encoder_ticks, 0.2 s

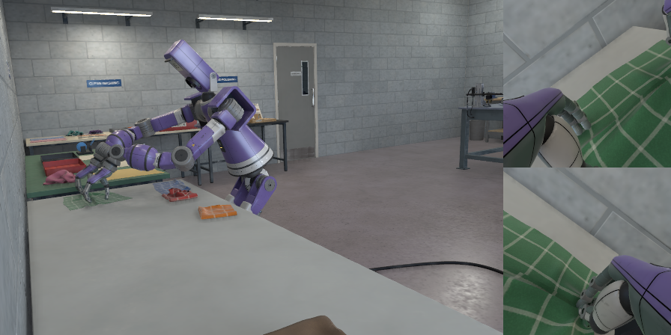R joints 100 32 -92 65 50 -44 52, 691 -180 815, 4 1 -100, 100 0 4, 0, tips 18 49 120, 23 58 126, 4 51 124, -12 48 121. L joints 75 3 -40 65 9 -71 36, 664 22 824, 2 0 -100, -100 0 -2, 55, tips 15 -12 124, 21 -81 125, 4 -82 125, -13 -82 122. Torso joints 412. Base. Camera 905 1916 1257, -47 -86 -18, -87 48 -5
3189,2407,1002,2787,2614,1545,2641,0,18,49,120,23,58,126,4,51,124,-12,48,121,2903,2080,1596,2792,2149,1238,2459,55,15,-12,124,21,-81,125,4,-82,125,-13,-82,122,412,0,0,2048

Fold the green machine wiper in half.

3185,2402,1000,2777,2618,1548,2636,0,20,70,108,19,34,115,5,44,120,-12,48,121,2899,2082,1595,2802,2148,1232,2460,67,15,-6,124,21,-88,125,4,-88,125,-13,-88,122,412,0,0,2048
